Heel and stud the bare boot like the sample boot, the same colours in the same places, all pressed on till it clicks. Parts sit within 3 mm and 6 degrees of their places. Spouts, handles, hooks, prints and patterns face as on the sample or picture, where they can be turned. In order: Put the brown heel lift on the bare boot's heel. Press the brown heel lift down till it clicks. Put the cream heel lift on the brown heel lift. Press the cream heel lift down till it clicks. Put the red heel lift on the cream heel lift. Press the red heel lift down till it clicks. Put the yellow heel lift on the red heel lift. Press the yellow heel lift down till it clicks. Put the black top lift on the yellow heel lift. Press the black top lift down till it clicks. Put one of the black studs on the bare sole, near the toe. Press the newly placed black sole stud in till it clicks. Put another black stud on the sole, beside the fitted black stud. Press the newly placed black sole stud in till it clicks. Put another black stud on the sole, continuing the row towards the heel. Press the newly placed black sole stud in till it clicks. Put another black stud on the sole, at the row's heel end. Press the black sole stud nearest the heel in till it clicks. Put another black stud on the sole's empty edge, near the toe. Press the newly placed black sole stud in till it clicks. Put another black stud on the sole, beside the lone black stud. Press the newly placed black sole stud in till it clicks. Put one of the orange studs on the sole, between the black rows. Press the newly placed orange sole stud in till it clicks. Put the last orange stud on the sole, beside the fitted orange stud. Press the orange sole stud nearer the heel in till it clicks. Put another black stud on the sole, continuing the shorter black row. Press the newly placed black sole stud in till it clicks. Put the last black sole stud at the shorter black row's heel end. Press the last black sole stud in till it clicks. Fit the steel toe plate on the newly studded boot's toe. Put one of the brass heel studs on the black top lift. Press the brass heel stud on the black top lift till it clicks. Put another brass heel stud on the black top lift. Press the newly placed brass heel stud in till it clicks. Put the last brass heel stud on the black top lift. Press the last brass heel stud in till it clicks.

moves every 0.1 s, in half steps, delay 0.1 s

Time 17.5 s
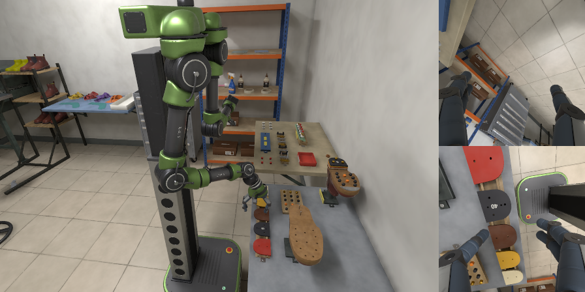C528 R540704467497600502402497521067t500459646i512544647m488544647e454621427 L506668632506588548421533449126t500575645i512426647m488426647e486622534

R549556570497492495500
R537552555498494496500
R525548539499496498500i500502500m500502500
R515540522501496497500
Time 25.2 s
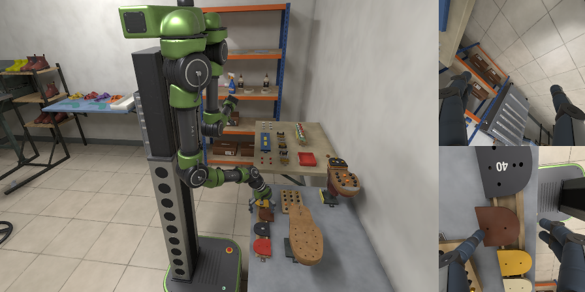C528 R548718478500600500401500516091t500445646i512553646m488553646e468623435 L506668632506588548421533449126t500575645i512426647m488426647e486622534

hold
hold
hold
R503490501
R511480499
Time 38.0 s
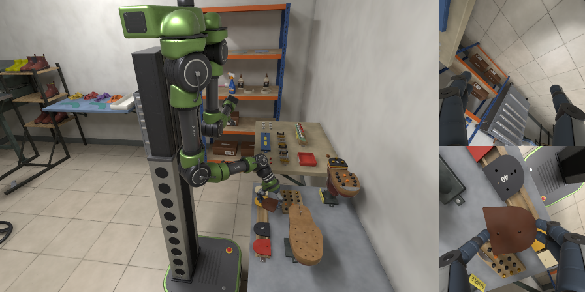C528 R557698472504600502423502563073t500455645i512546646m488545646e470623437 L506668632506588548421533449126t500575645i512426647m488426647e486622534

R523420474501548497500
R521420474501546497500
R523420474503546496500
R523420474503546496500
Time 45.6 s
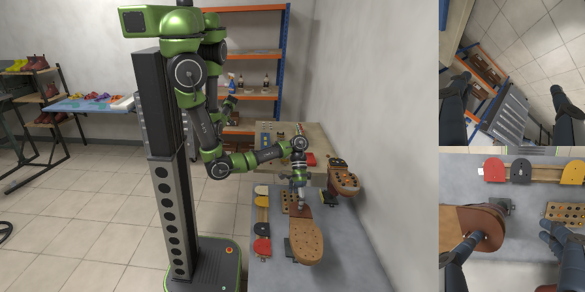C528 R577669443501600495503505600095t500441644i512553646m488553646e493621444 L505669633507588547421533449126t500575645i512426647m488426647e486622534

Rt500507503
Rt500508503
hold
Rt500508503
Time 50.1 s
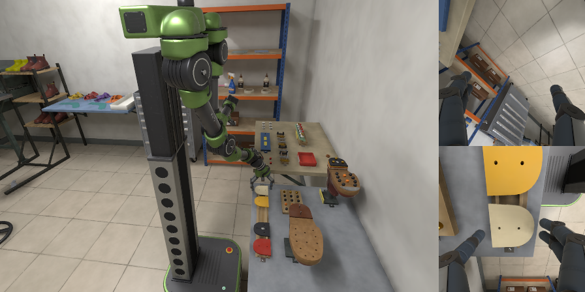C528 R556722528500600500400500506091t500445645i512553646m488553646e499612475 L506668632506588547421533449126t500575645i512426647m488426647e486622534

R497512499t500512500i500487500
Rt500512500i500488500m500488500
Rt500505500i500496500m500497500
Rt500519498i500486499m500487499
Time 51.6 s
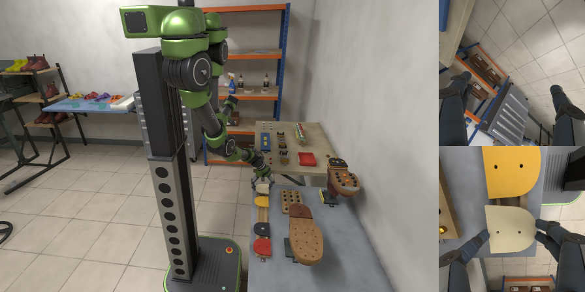C528 R557717525500600500401500514073t500455645i512545646m488544646e495616468 L506668632506588547421533449126t500575645i512426647m488426647e486622534

R513412410500544500500
R516412404500546500500
R517412401500548500500
R518414398500550500500
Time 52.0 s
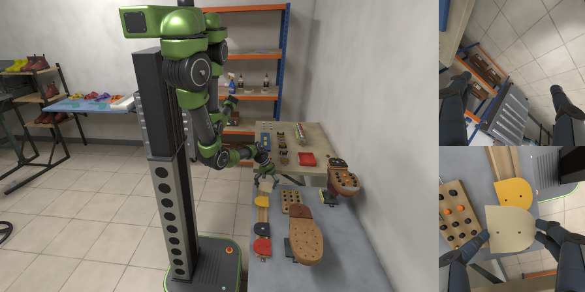C528 R560702510500600501408500539073t500455645i512545646m488544646e488621456 L506668632506588547421533449126t500575645i512426647m488426647e486622534

R519414396498550501500
R519414396498548501500
R518414398498548501500
R518416398498548501500
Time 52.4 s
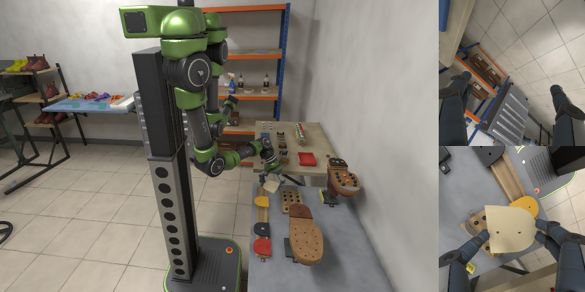C528 R563688493500600501422500563073t500455645i512545646m488544646e484622448 L506668632506588547421533449126t500575645i512426647m488426647e486622534

R518416398498550501500
R520416398497548499500
R520416398497548499500
R518420394498548501500
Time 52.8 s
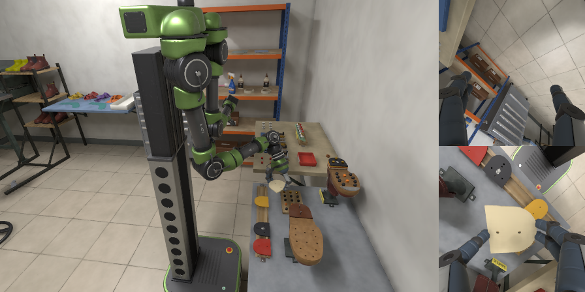C528 R566676479500600500440500580073t500455645i512545646m488544646e483623446 L506668632506588547421533449126t500575645i512426647m488426647e486622534

R519426391500550500500
R521434386500548500500
R523444381498548501500
R523458376498548501500
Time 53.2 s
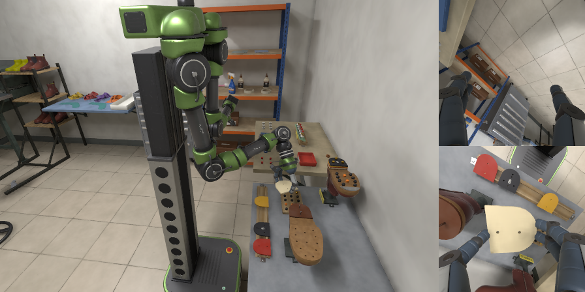C528 R570663458500600501467499594073t500455645i512545646m488544646e485622444 L506668632506588547421533449126t500575645i512426647m488426647e486622534

R523472376498548501500
R522488383497544499500
R518498394497540499500
R513508412497534499500
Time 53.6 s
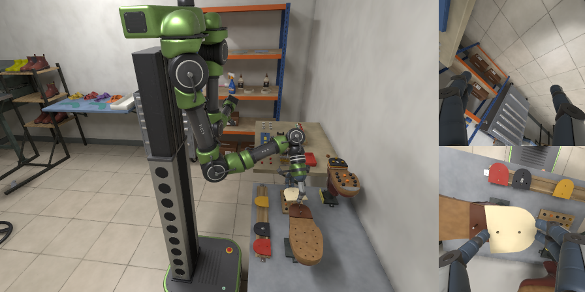C528 R574660439500600500493500600073t500455645i512545646m488544646e490622442 L506668632506588547421533449126t500575645i512426647m488426647e486622534

R509514431500528500500
R506520457500518500500
R503522479
R501516493
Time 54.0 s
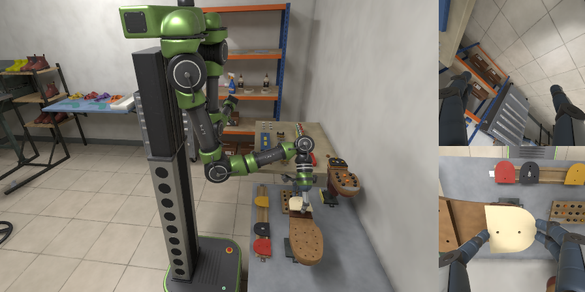C528 R576663430500600501505499600073t500455645i512545646m488544646e492621440 L506668632506588548421533449126t500575645i512426647m488426647e486622534

R497508499
hold
hold
hold
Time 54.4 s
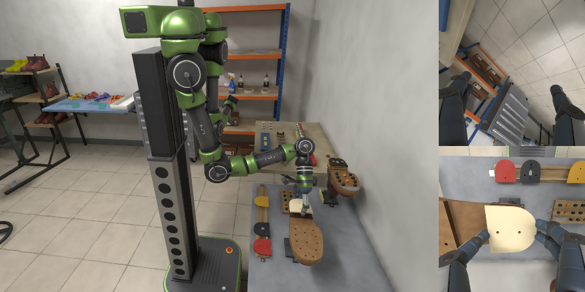C528 R576664430500600500506500600073t500455645i512545646m488544646e492621440 L506668632506588548421533449126t500575645i512426647m488426647e486622534

R500500500499504498500
R502502499
R500504500500504500500
R499504498
R497506499
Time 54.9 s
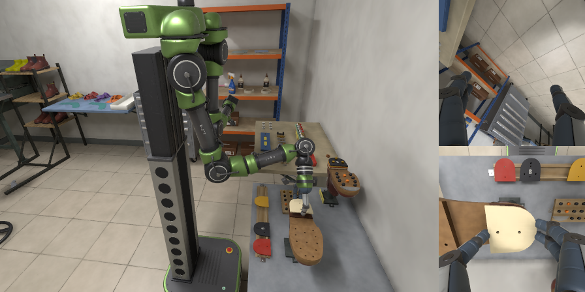C528 R576665430500600500507500600073t500455645i512545646m488544646e492621440 L506668632506588548421533449126t500575645i512426647m488426647e486622534

R497506499
R497506499
R497506499
R497510499
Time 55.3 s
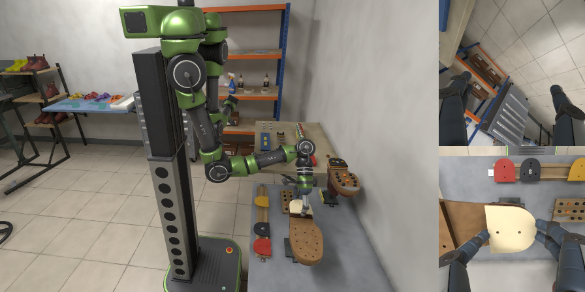C528 R576665429500600500508500600073t500455645i512545646m488544646e492621440 L506668632506588548421533449126t500575645i512426647m488426647e486622534

R497512499
hold
hold
hold
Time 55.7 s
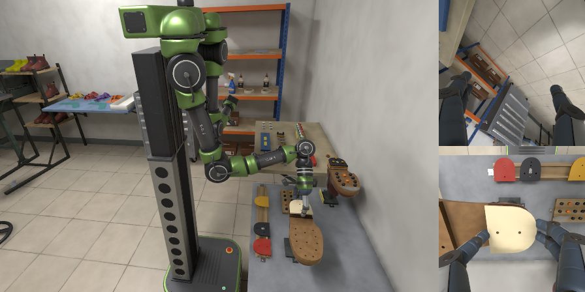C528 R576666429500600500508500600073t500455645i512545646m488544646e492621440 L506668632506588547421533449126t500575645i512426647m488426647e486622534

R497514499
R496522500
R496526500
R496528500
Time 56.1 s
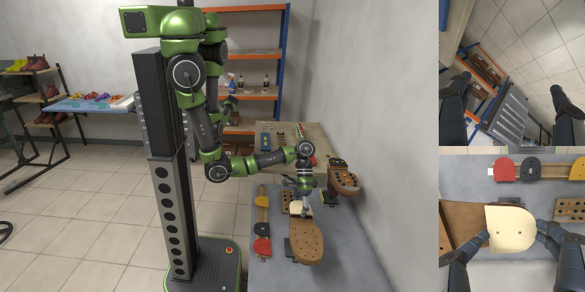C528 R577667429500600500508500600073t500455645i512545646m488544646e492621440 L506668632506588547421533449126t500575645i512426647m488426647e486622534

hold
Rt500527496i500477498m500478498
R496506500t500509500i500492500m500492500
R496498500t500499500i500501500m500501500
R496496500t500498500i500502500m500502500
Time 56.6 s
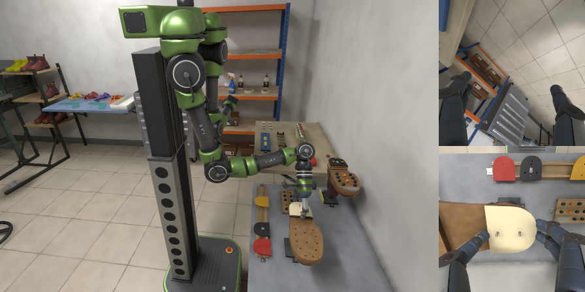C528 R576669429500600500508500600074t500454645i512545646m488545646e492621440 L506668632506588547421533449126t500575645i512426647m488426647e486622534

R497494499t500497500i500503500m500503500
R497490499t500497500i500504500m500504500
R497484499t500492500i500508500m500508500
R497470499t500494500i500506500m500506500
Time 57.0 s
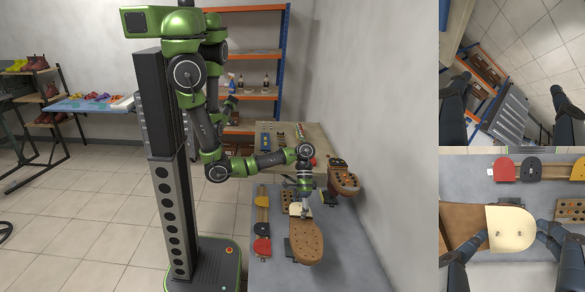C528 R576668429500600500508500600081t500450645i512549646m488548646e492621440 L506668632506588548421533449126t500575645i512426647m488426647e486622534

R498458505i500503500
R498462529500502500500
R501476557
R499492572500496500500
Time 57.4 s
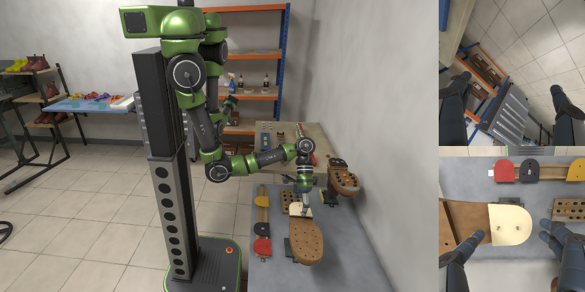C528 R576662432500600500508500600091t500445645i512554646m488553646e493621441 L506668632506588548421533449126t500575645i512426647m488426647e486622534

R499500569500488500500
R498510547500488500500
R498518523
R496524506
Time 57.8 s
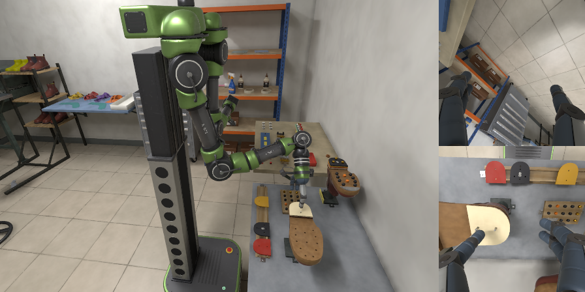C528 R577663442500600500503500600091t500445645i512553646m488553646e494621443 L506668632506588547421533449126t500575645i512426647m488426647e486622534

R497528499
R497530499
R497532499
R497532499
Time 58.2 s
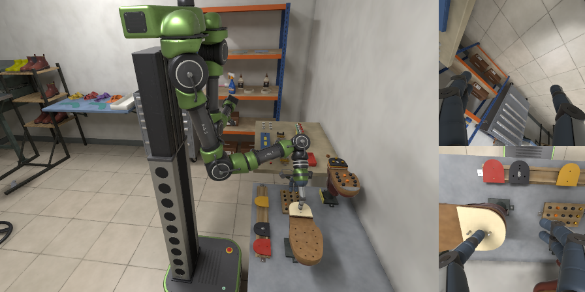C528 R577667442500600500503500600091t500445645i512553646m488553646e493621443 L506668632506588548421533449126t500575645i512426647m488426647e486622534

R497536499t500501501
R496536497t500502502
hold
Rt500504502
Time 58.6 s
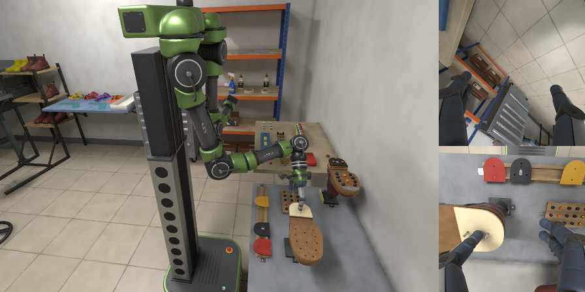C528 R577668443501600495503505600094t500442644i512553646m488553646e494621444 L505669633507588547421533449126t500575645i512426647m488426647e486622534

R497528493t500505503
Rt500506503
Rt500506503
R497516493t500507503
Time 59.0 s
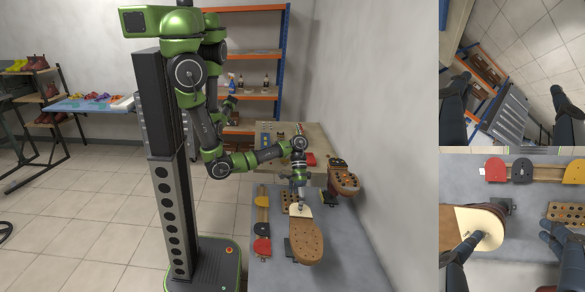C528 R577668443501600494503506600094t500443645i512553646m488553646e494621444 L505669632507588547421533449126t500575645i512426647m488426647e486622534

R497496493
R497476493t500507502
R497460495
R491452495509498500500
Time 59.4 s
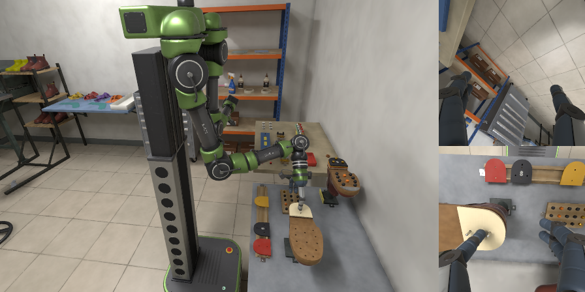C528 R577666442500600498503502600088t500449647i512553646m488553646e493621443 L506668632506588548420533449126t500575645i512426647m488426647e486623534

R480456494504494500500t500498499
R459470488502484499500t500496498
R437482479502472499500
R419492470502462499500
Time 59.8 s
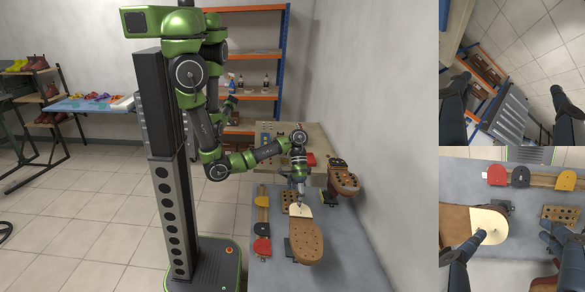C528 R572660441500600500495500600090t500446646i512553646m488553646e488622442 L506668632506588547421533449126t500575645i512426647m488426647e486622534

R410500465500456500500
R408512464500454500500
R411526467500454500500
R419544470500454500500
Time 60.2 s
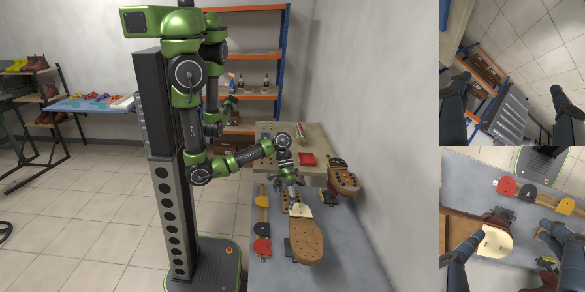C528 R557661435500600500470500595091t500446645i512553646m488553646e469623438 L506668632506588548421533449126t500575645i512426647m488426647e486622534

R431560475500454500500
R444576480500454500500
R457586485500454500500
R467592487499454498500
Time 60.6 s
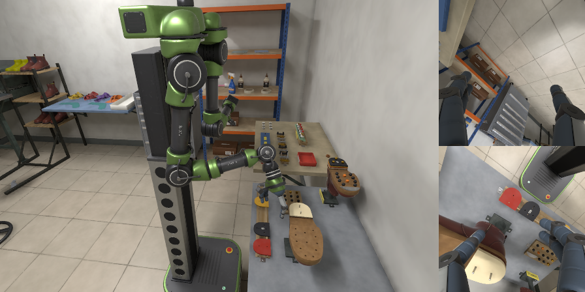C528 R547673432499600500446500584091t500446645i512553646m488553646e453621436 L506668632506588548421533449126t500575645i512426647m488426647e486622534

R473596490499454498500
R479596492499452498500
R481598493500452500500
R481596493502454499500
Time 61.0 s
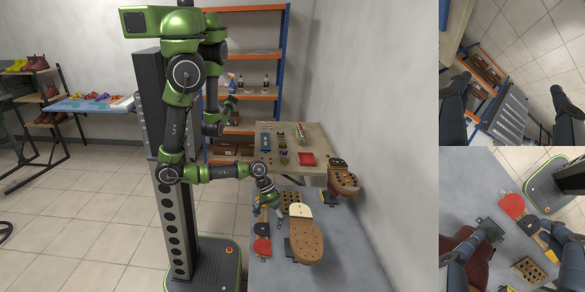C528 R544689430499600500425500566091t500445645i512553646m488553646e446620437 L506668632506588548421533449126t500575645i512426647m488426647e486622534

R483596492501454497500
R484596494501454497500
R484594494499454498500
R487586495499460498500
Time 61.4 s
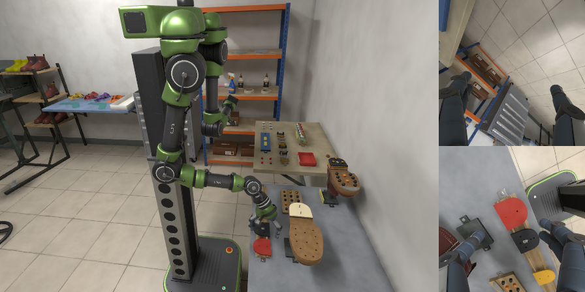C528 R541705429500600500410500544091t500445645i512553646m488553646e444619440 L506668632506588548421533449126t500575645i512426647m488426647e486622534

R489574496499464498500
R494560496501474497500
R496544497500482500500
R497530499
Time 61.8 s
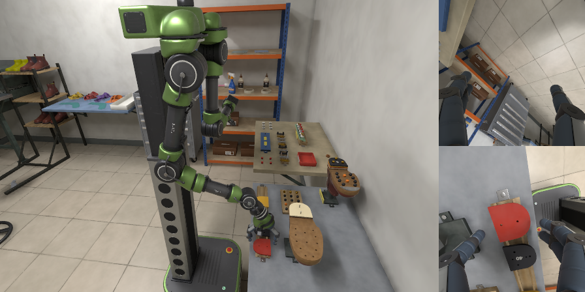C528 R540716429500600500404500528091t500445645i512553646m488553646e447620441 L506668632506588548421533449126t500575645i512426647m488426647e486622534

hold
hold
hold
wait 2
R499512498
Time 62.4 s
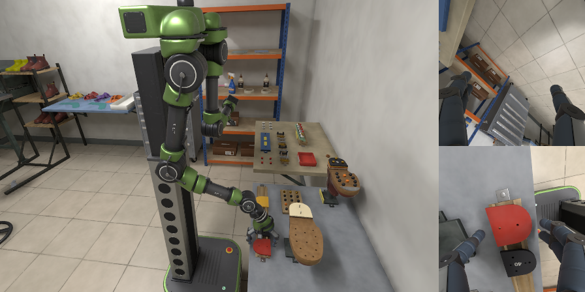C528 R540718429500600500404500526091t500445645i512553646m488553646e448620441 L506668632506588548421533449126t500575645i512426647m488426647e486622534

R501526497
R501532497
R500530500t500505500i500495500m500495500
R498522501t500513500i500487500m500487500
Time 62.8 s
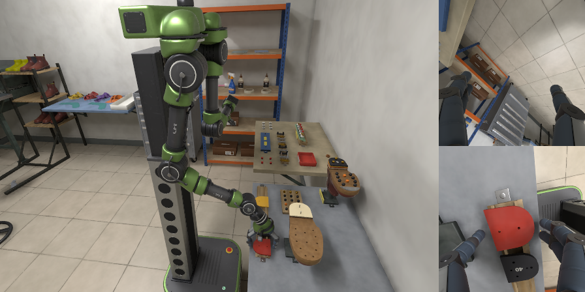C528 R540722428500600500404500527090t500446645i512553646m488553646e450621441 L506668632506588548421533449126t500575645i512426647m488426647e486622534

R498514501i500487500
Rt500507500i500494500m500494500
Rt500509500i500494500m500494500
Rt500522497i500484499m500484499
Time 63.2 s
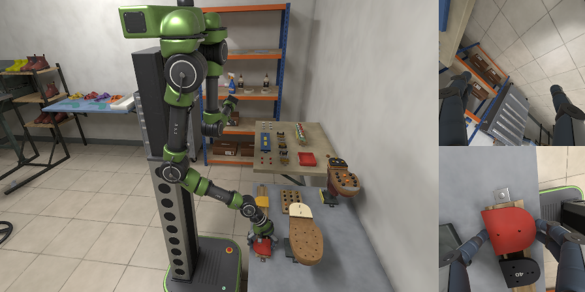C528 R540724429500600500404500526074t500454645i512545646m488546646e451621441 L506668632506588548421533449126t500575645i512426647m488426647e486622534

Rt500534493i500474497m500474497
Rt500534492m500473496
Rt500535491i500470495m500470495
Rt500534492
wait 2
R499484498502504499500
R499464498502512499500
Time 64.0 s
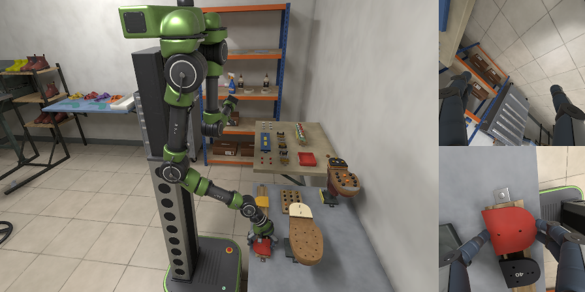C528 R540724429500600500404500527072t500456645i512545646m488545646e451621441 L506668632506588548421533449126t500575645i512426647m488426647e486622534

R500436500501524497500
R498418501499536498500
R498408501499544498500
R499404498499548498500
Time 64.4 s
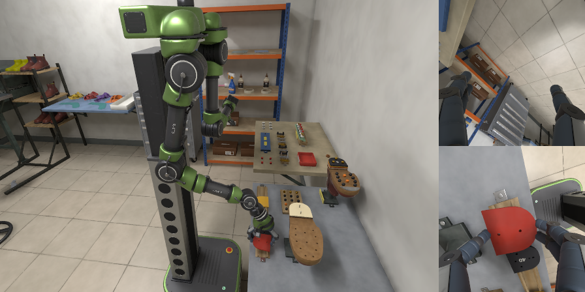C528 R540712429501600500410500543072t500456645i512545646m488545646e445619440 L506668632506588548421533449126t500575645i512426647m488426647e486622534

R499404498500550500500
R499404498502550499500
R500406500502550499500
R500406500502550499500
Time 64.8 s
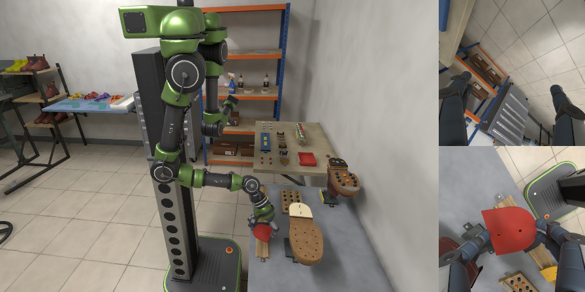C528 R540696428502600501425501567072t500456645i512545646m488545646e442618438 L506668632506588548421533449126t500575645i512426647m488426647e486622534

R501406502500550500500
R503404501500548500500
R509406500500548500500
R517406499500548500500
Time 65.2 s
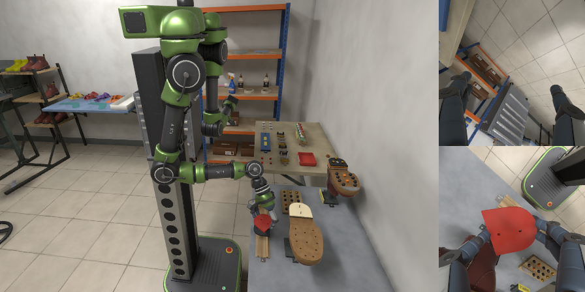C528 R540680429502600500447501585072t500456645i512545646m488545646e444619436 L506668632506588548421533449126t500575645i512426647m488426647e486622534

R529412500500550500500
R545420501500550500500
R561434502500550500500
R574450502500548500500
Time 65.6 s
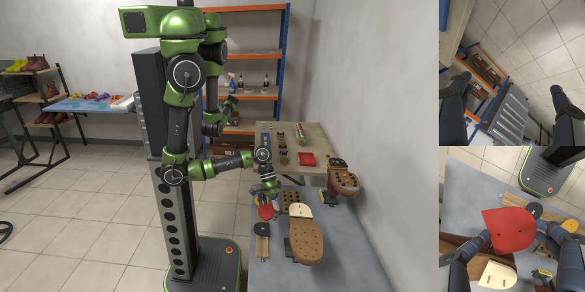C528 R547667429503600500473501596072t500456645i512545646m488545646e455622437 L506668632506588548421533449126t500575645i512426647m488426647e486622534

R583468503502548499500
R589482502502548499500
R591492501502550499500
R591496501500548500500
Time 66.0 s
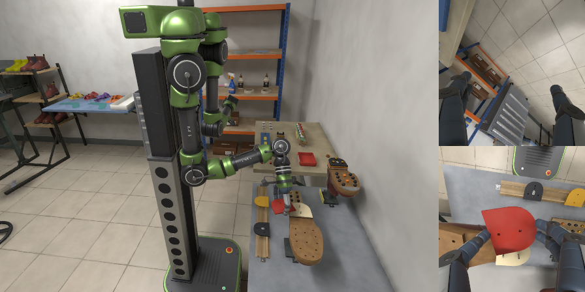C528 R561663429503600500501500600072t500456645i512545646m488545646e475623439 L506668632506588548421533449126t500575645i512426647m488426647e486622534

R584500500500544500500
R572500501500538500500
R551504500500526500500
R531506501500516500500
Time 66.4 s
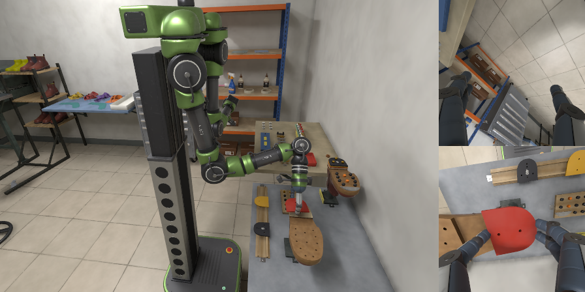C528 R574663429503600499524500597072t500456645i512545646m488545646e492621440 L506668632506588548421533449126t500575645i512426647m488426647e486622534

R515506499
R504504500
R500502500501500497500
hold
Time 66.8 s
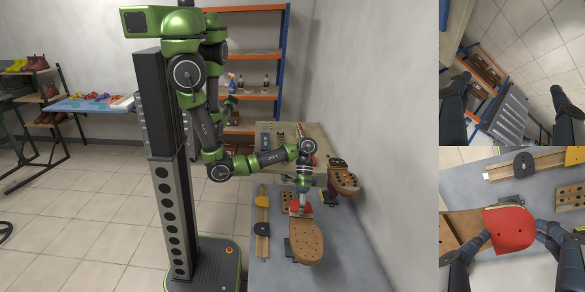C528 R576664429503600499527500596072t500456645i512545646m488545646e494621440 L506668632506588548421533449126t500575645i512426647m488426647e486622534

hold
R497498499500500500500
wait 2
R497500499
R497502499501500502500
R497504499
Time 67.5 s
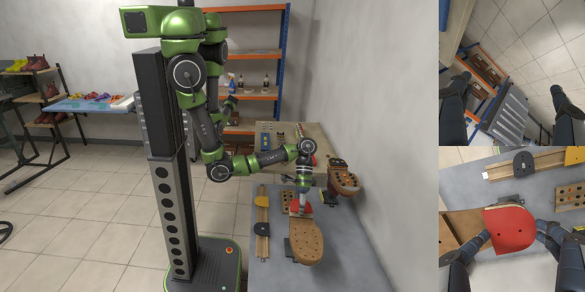C528 R576664429503600499527500596072t500456645i512545646m488545646e494621440 L506668632506588548421533449126t500575645i512426647m488426647e486622534

R499504498502500504500
R499504498
R499504498
R497506499501500502500
